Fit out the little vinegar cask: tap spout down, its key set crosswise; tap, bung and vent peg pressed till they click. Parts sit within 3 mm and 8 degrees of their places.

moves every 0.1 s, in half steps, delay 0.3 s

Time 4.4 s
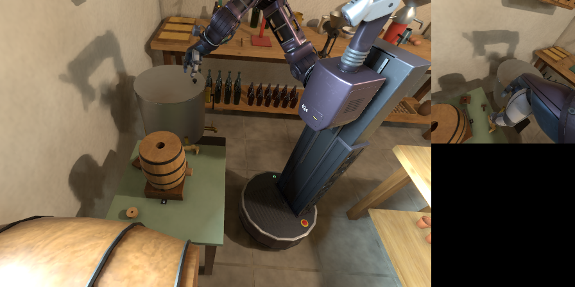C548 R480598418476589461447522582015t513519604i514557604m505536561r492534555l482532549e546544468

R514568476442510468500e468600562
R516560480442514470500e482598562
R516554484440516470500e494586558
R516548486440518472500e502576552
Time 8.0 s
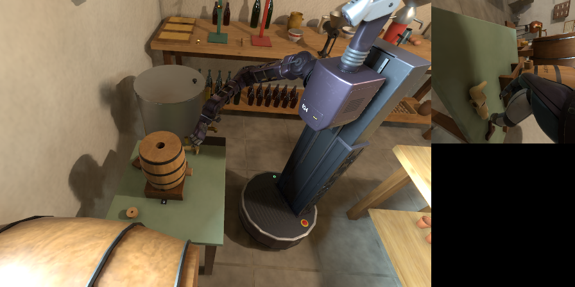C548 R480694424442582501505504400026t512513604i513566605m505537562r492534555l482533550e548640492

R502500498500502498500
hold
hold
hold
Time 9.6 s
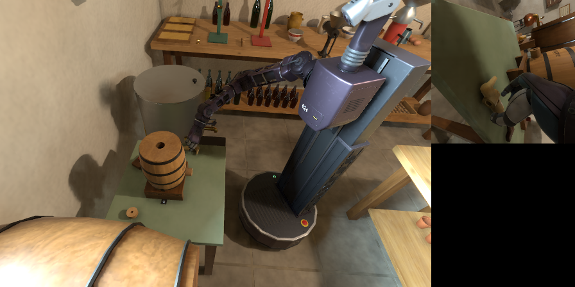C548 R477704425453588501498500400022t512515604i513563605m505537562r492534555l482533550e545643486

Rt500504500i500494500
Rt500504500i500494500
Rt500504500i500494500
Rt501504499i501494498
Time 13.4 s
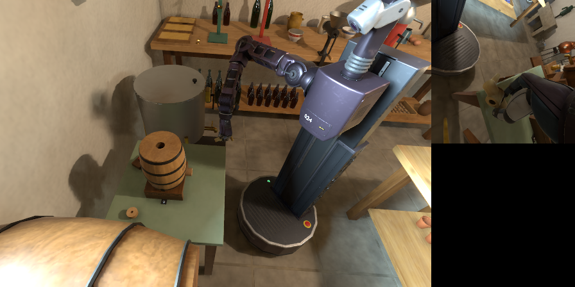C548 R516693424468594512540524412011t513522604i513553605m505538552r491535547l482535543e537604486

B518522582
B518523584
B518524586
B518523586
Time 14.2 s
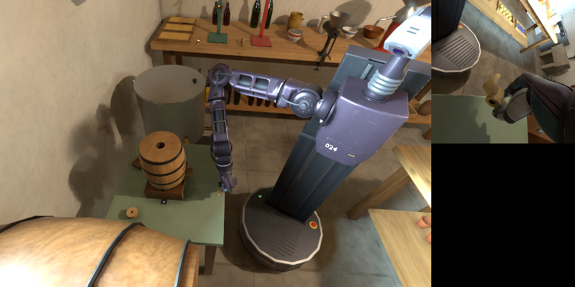C548 R520693349467594496576524440011t513522604i513553605m505538552r491535547l482535543e510604414

B516520574
B515519571
B514517566
B513515559
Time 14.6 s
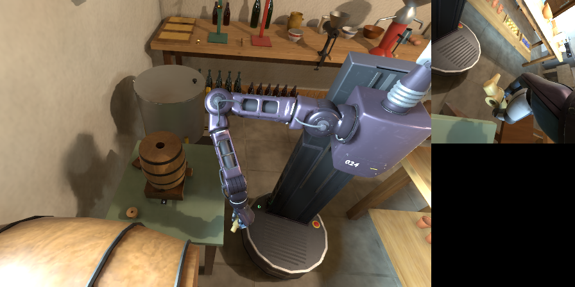C548 R532694320468594489587524457011t513522604i513553605m505538552r491535547l482535543e509604385

B512513552
B510511543
B508510536
R502498502 B506508528
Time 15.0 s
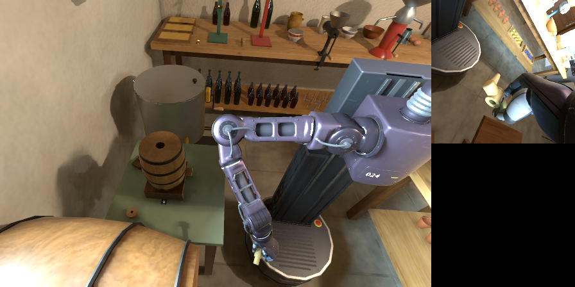C548 R550693293471594483594525475011t513522604i513553605m505538552r491535547l482535543e515604348

B504505520
B503502511
hold
hold
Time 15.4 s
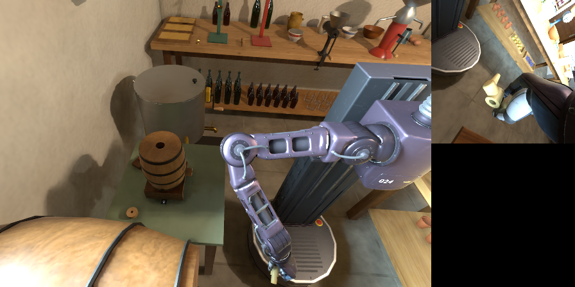C548 R559693284472594481595525483011t513522604i513553605m505538552r491535547l482535543e519604337

hold
hold
hold
R486496524506506508500
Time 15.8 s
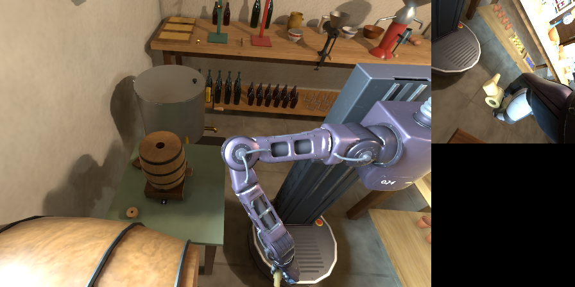C548 R560693282473594480596524484011t513522604i513553605m505538552r491535547l482535543e520604334

R468492550514514516500
R447488580522522524500
R435486596528528530500
R429488606532532534500
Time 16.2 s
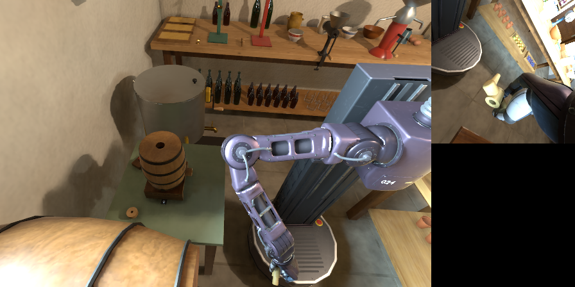C548 R558693285469594483594528482011t513522604i513553605m505538552r491535547l482535543e520603334

R429490610532536538500
R429494610532536540500
R429496610534538540500
R429498612534538540500
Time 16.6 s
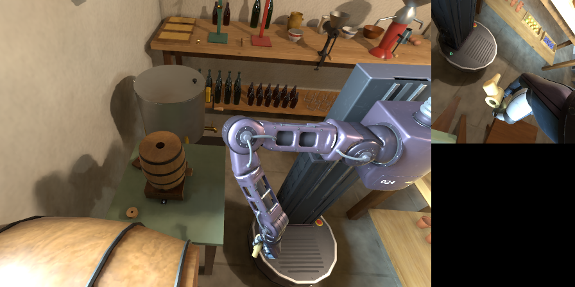C548 R542690307448584511580553471011t513522604i513553605m505538552r491535547l482535543e520588338

R431498610534540540500
R429498610536540540500
R427496608538540538500
R425496608538540538500
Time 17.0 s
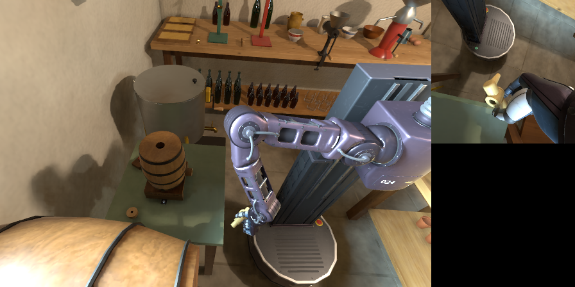C548 R530689327436566539558575468011t513522604i513553605m505538552r491535547l482535543e521585339

R425496608538540536500
R425496606538540534500
R429498596536536532500t501520493r500501500
R440498578530530526500
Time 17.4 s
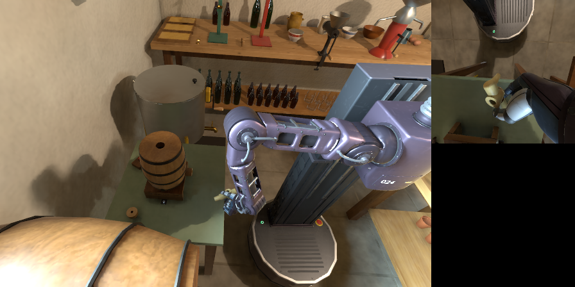C548 R515688349437536569528593477011t513522604i513553605m505538552r491535547l482535543e521586338

R452498560524522520500
R460498536516514512500
R466500520
R478500506
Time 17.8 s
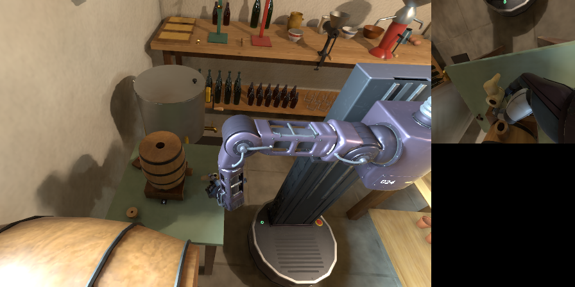C548 R502686368451507587505600494010t512523604i513554605m505538552r491536547l482535543e520593338

hold
R502498498500500500500
hold
hold
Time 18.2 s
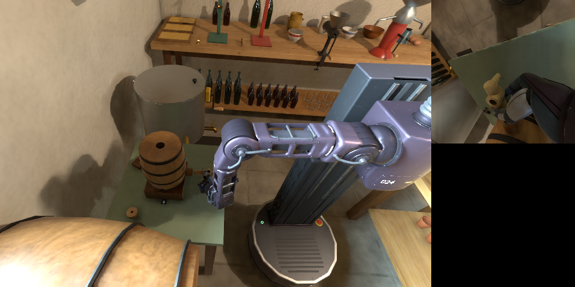C548 R496686372455501589501600500010t512523604i513554605m505538552r491536547l482535543e520596338

R502500500
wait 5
R502498496
hold
hold
hold
R496498500498504502500
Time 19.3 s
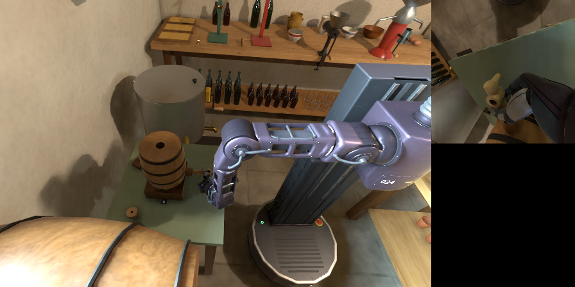C548 R496686372455501589501600500010t512523604i513554605m505538552r491536547l482535543e520596338

R488496500498506502500
R486496500498506502500
R488498500
R490498500
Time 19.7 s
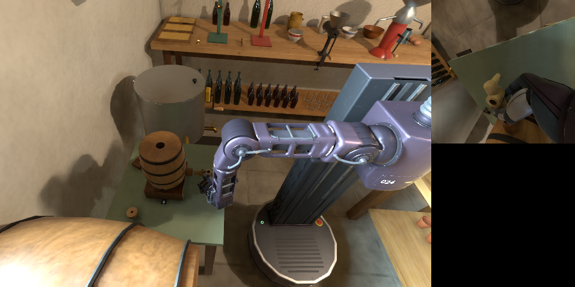C548 R495686371456501590501600499010t512523604i513554605m505538552r491536547l482535543e520596338

R492498500t503519494
R496498500
R500500500
hold
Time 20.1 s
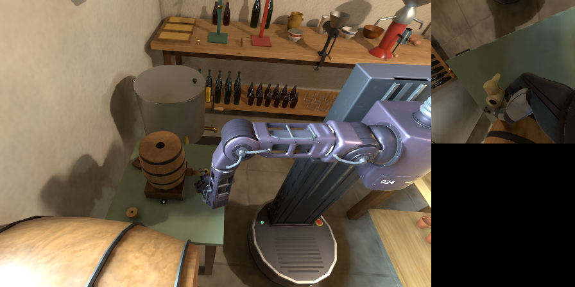C548 R492686372458502591500600498010t512523604i513554605m505538552r491536547l482535543e520596338

hold
hold
R494498500
R486498500
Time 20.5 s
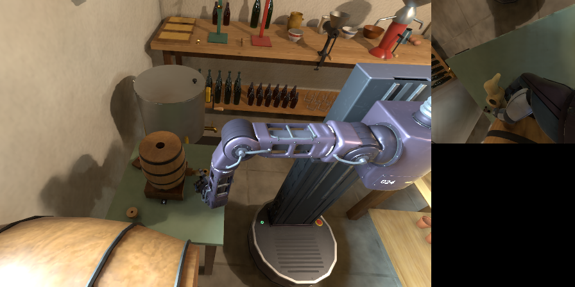C548 R492686372458502591500600498010t513523604i513554605m505538552r491536547l482535543e520596338

R482498500
R484498500
R490498500
hold
hold
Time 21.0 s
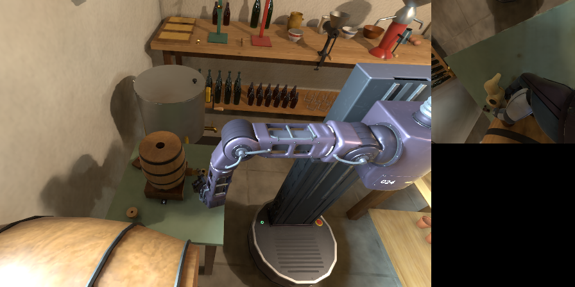C548 R489686372458502591500600498010t513523604i513554605m505538552r491536547l482535543e520597338

hold
Rt501510498i501490497
Rt501500500i500499500
Rt500498500i500502500
Rt500496500i500504500
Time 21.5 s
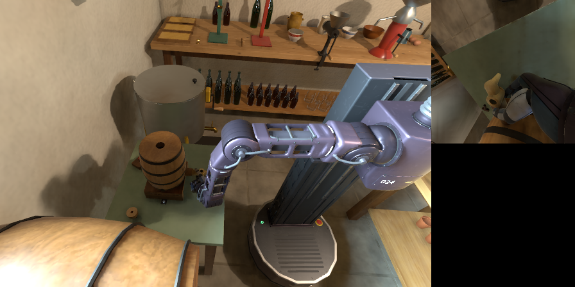C548 R488686372458502591500600498010t513523604i513554605m505538552r491536547l482535543e520597338

Rt500490500i500511500m500499502r500500501l500500501
Rt500492500i500511499m500499505r500497503l501498503
Rt500495500i500507499r500498505l501498505
Ri500501500m500500505r500499503l500499503
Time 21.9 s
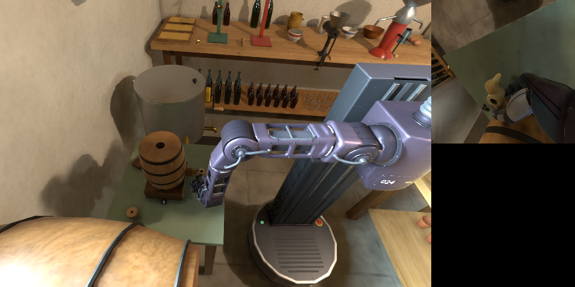C548 R488686372458502591500600498016t513519604i513558606m505538552r491536547l482536543e520597338

Rm500500505r500500502l501498503
Rr500500502l500499502
Rm500500503l501499502
Rr500500502
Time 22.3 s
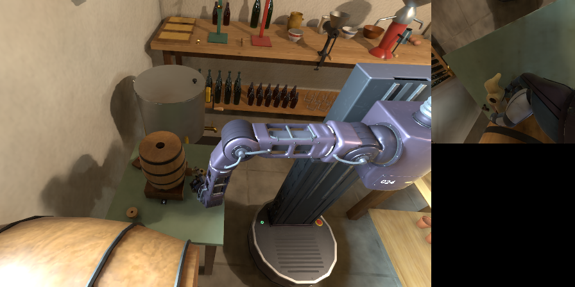C548 R488686372458502591500600498026t513513604i513566605m505537558r491534551l482534547e520597338

Rr500500502l500500501
hold
hold
Rr500500501
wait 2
R516498482
R532496466
R550488464
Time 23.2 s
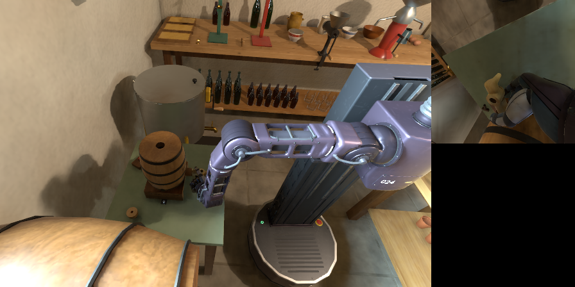C548 R488686372458502591500600498026t513513604i513566606m505537562r491534555l482532550e520597338

R560480478
R564474492
R562474504
R544480518
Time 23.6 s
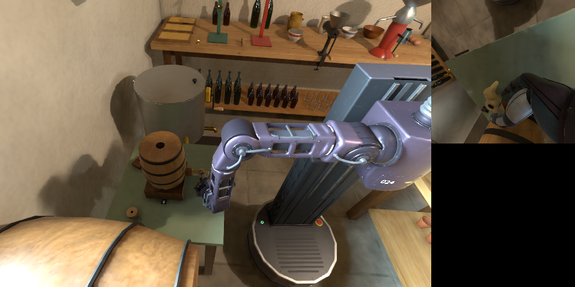C548 R496684366458502591500600498026t513513604i513566606m505537562r491534555l482532550e520594337

R522486528
R502492522
R492496510
R490498502
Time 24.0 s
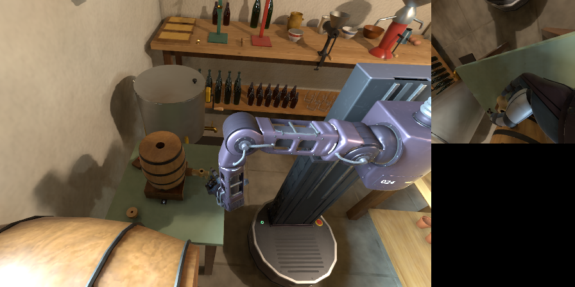C548 R505680368457502590500600498026t513513604i513566606m505537562r491534555l482532550e520590337

R488496502
R484496502
R478496500
R478498500
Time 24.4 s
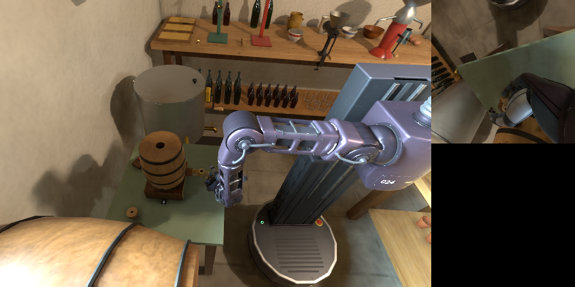C548 R503680371458502591500600498026t513513604i513566606m505537562r491534555l482532550e520589337

hold
hold
hold
Ri495503499
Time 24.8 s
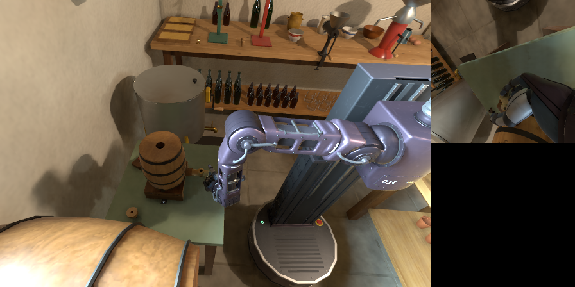C548 R502679370458503591502600498025t513513604i516564606m505537562r491534555l482532550e520589337

hold
Ri494503500
Ri494503500
Ri493503500
R492498502i493504500
R500498502i493504500
R510498500i492504500
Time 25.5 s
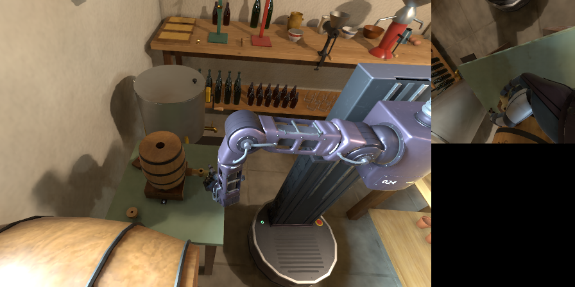C548 R502679371459503591502600498025t513513604i516564605m505537562r491534555l482532550e520589337

R516498498
R516500498
R514498498i499500500
R508498500500500502500i501497500
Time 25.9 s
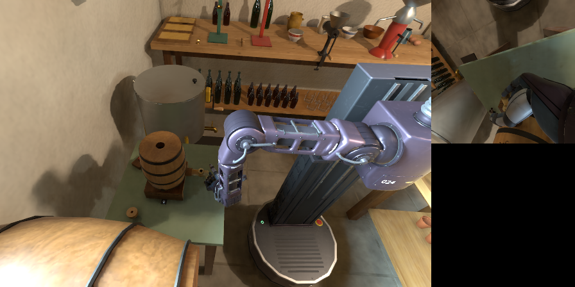C548 R503679371458502591501600498026t513513604i511566605m505537562r491534555l482532550e520589337

Ri502497500
hold
hold
R500478492e502482510
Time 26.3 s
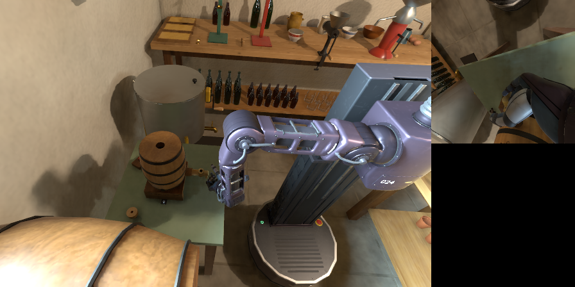C548 R505679371458502591500600498027t513513604i511567606m505537562r491534555l482532550e520589337

R498458484e506464508
R500446476498500498500
R506448470494498494500
R518448452488494486500
R530450434484492478500
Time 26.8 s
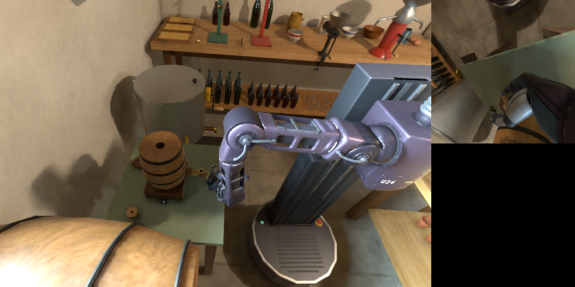C548 R505674369458502591500600498026t513513604i513566606m505537562r491534555l482532550e521583338

R534458432486492478500
R528468442492496484500
R518482464496498492500
hold
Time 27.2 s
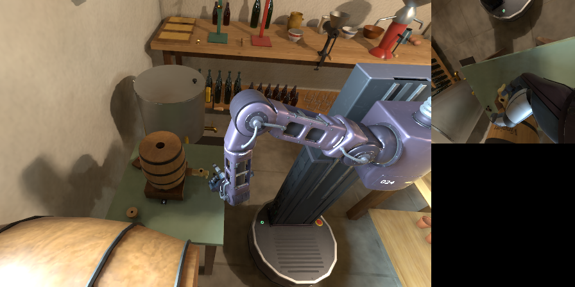C548 R507666361455512589509599491026t513513604i513566606m505537562r491534555l482532550e524573339

hold
hold
B500499498
B501498491
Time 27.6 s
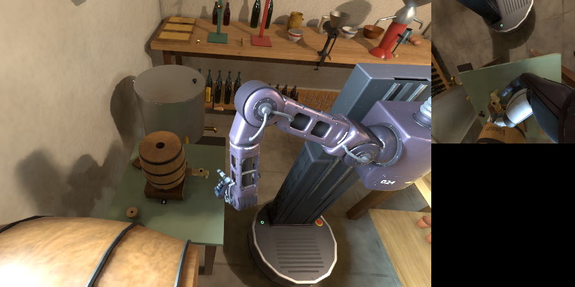C548 R511662353454519587516598487026t513513604i513566606m505537562r491534555l482532550e526569340

B501495481
B502492470
B502489461
B503486451
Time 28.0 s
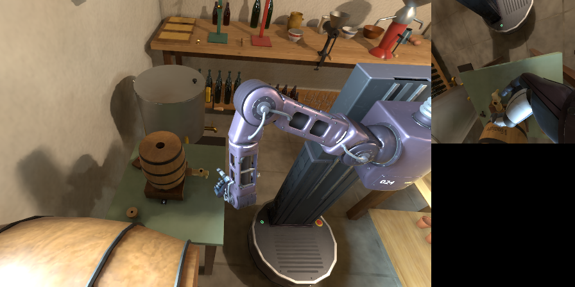C548 R511662355456519588516598487026t513513604i513566606m505537562r491534555l482532550e525569341

B503484444
B504482435
B504480430
B504479425
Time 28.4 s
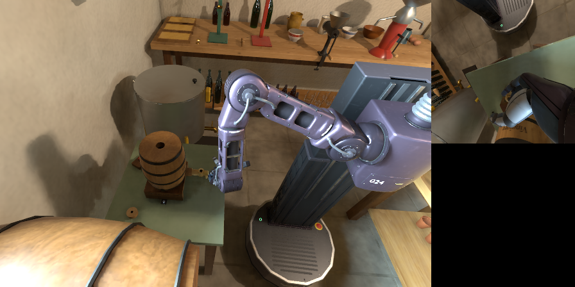C548 R506662369467519592514598485026t513513604i513566606m505537562r491534555l482532550e520569352

B504477420
B504477418
B504476417
R502498498 B504476416
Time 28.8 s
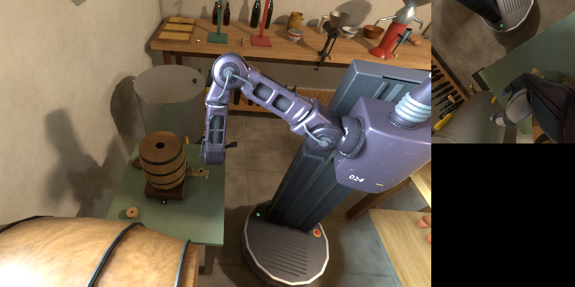C548 R503662395487519597511598482026t513513604i513566606m505537562r491534555l482532550e513569374

B504477418
B504478421
B504479424
B504480429
